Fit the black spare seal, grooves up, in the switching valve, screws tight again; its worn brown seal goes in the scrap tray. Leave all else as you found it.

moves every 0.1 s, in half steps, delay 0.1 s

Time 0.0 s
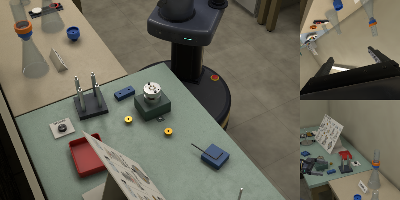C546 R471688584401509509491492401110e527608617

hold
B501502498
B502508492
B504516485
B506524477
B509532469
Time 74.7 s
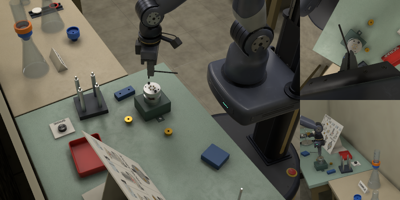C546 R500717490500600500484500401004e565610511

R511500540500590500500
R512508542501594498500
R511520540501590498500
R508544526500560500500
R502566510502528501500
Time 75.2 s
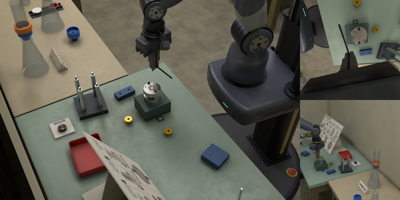C546 R503719500500600500418500442004e568610514

R499578502
R498578499500502500500
R498566499
R500550500
R500534500
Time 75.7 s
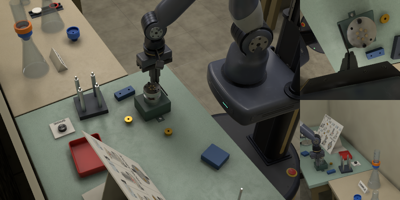C546 R503738501500600500412500453004e553613511

R500520500
hold
R501502503
hold
hold
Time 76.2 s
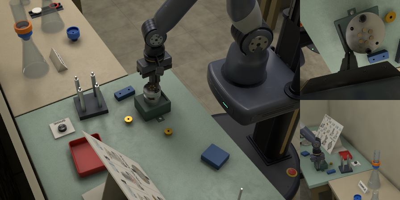C546 R503744501500600500412500453004e548615510

R502502501500500500519
hold
hold
hold
hold
hold
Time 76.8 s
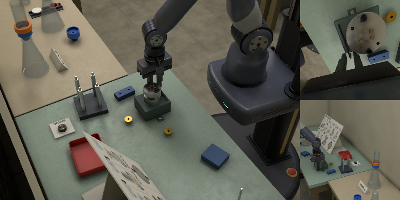C546 R503744501500600500412500453023e548615510

R499498502
hold
R500490500
R500476500
R502458501
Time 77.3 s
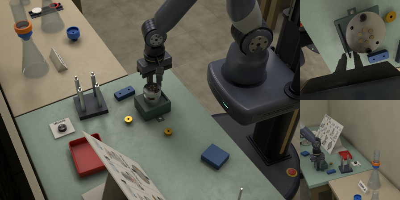C546 R503742501500600500412500453023e550614510

R502446501
R501438498
R501434494
R501444472
R500462439
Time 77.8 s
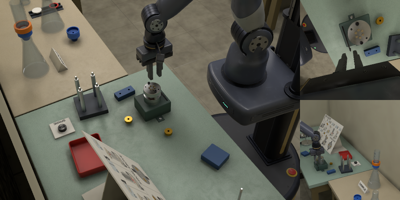C546 R503727500500600500412500453023e563610512

R501484418
R502500411
R502512426
R502520466
R499520493
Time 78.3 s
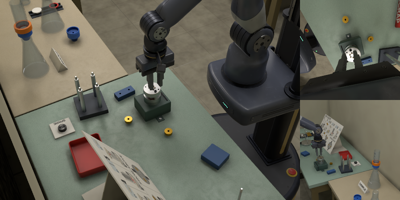C546 R503725480500600501412500453023e560612506

R499510502
hold
R500500500
hold
hold
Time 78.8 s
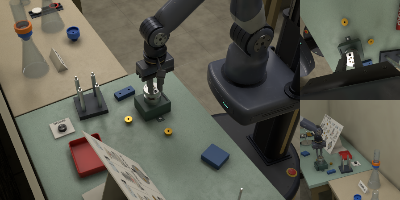C546 R503727480500600500412500453023e559612506

hold
R501500503
hold
hold
hold
R500498500500500500478
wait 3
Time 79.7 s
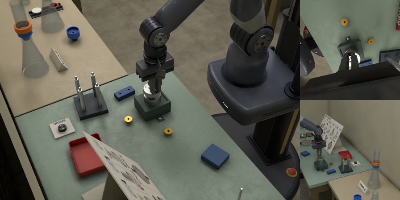C546 R503727480500600500412500453007e559612506

hold
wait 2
R501496503
hold
R500496500
R500494500
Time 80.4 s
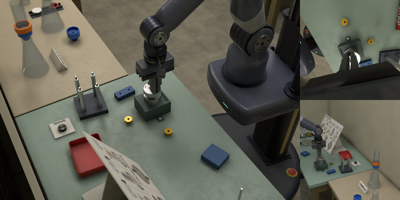C546 R503727480500600500412500453007e559612506

hold
R501492503
R501486503
R500480500
R500476500
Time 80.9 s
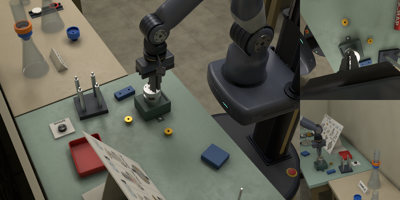C546 R503724480500600500412500453007e561611507

R502476501
R501480503
R495480507500498500500
R484474517500496500500
R469468537500490500500
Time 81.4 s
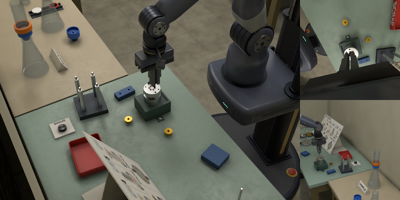C546 R501717482500600500412500452007e564610509

R449466556500482500500
R436480570500480500500
R434510572500480500500
R443544560502482501500
R454574550502484501500
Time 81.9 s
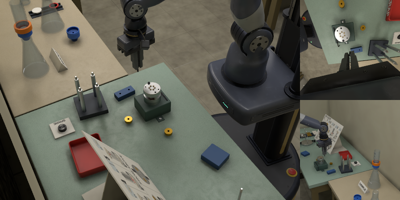C546 R487715497501600499421500439007e558612511

R466586538501488503500
R476588529499492502500
R486572518499496502500
R494548508
R499524502
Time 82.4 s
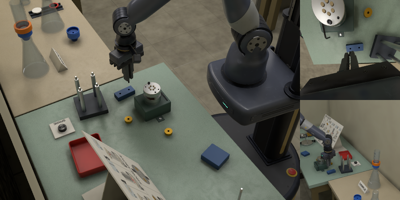C546 R480737505500600499426500432007e539619512

R502510501
hold
hold
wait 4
R501508498
R499518497
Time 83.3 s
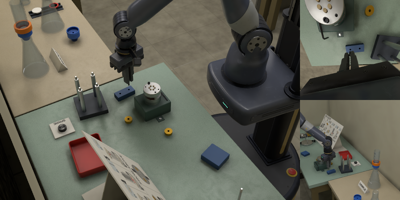C546 R480738505500600500426499432007e538620511

R499518497
R500514500
R502512501
R502510501
R500508500
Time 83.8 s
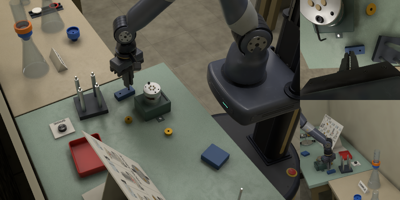C546 R480743504500600500426500432007e535622511

R500508500
R502506501
R502504501
hold
hold
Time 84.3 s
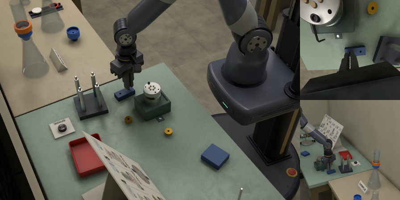C546 R480745504500600500426499432007e534622511

hold
R502508501
R502518501
R500518500
R500510500
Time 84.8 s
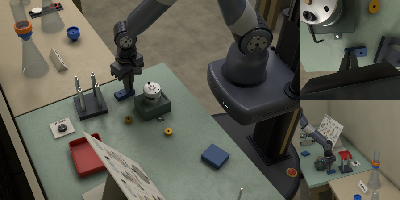C546 R479747504500600500426499432007e532624511

R502506501
hold
hold
R502506501501498498515
hold
R502506501500500500500
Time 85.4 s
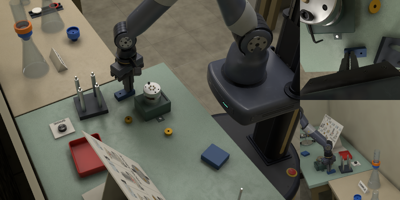C546 R479747504500600500427500432007e532624510

hold
hold
hold
hold
hold
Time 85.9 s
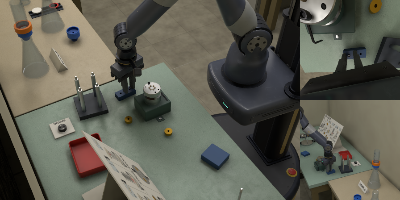C546 R480748504500600500427500432022e532624510

hold
hold
R502488501
R503468499500502500500
R513442490500506500500
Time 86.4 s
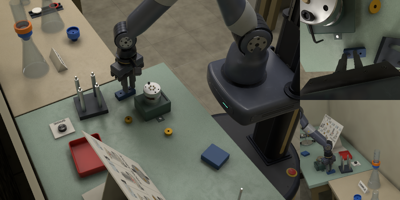C546 R480746504500600500427500432022e532624510

R524414480500510500500
R536398472500514500500
R542398468500516500500
R553428458500520500500
R567482446499526497500
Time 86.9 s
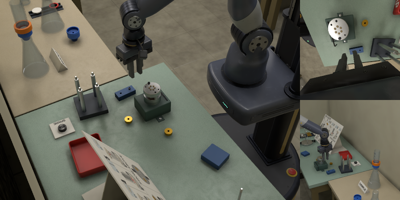C546 R490722496499600500418499443022e555613510

R558520453499524497500
R529530478500514500500
R509524495
R500512500
R500504500
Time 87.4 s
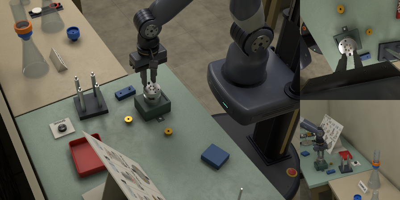C546 R497727489500600500412500453022e557612508

hold
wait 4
R501500503500500500478
hold
hold
R502500501
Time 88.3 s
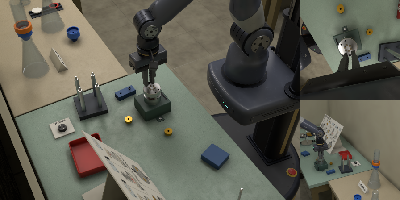C546 R498727490500600500412500453008e557612508

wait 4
R502498501
R502496501
R502496501
R502494501
R502494501
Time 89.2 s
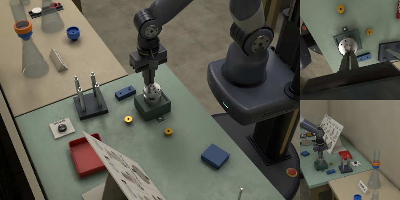C546 R498727489500600500412500453007e558612509

R499494502
R499492502
R500486500
R500480500
R500476500
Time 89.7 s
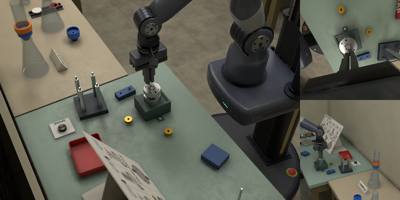C546 R498725490500600500412500453007e559612509

R501476503
R501480503
R494486504498498499500
R479490508500494500500
R458500517500488500500
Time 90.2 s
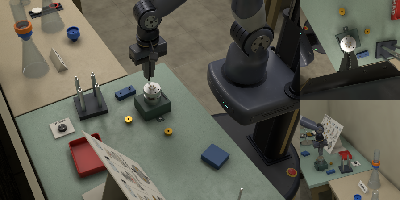C546 R497719490500600500412500453007e562611510

R433518528500480500500
R420534533500476500500
R420546533500476500500
R432556527501480503500
R447564521501484503500
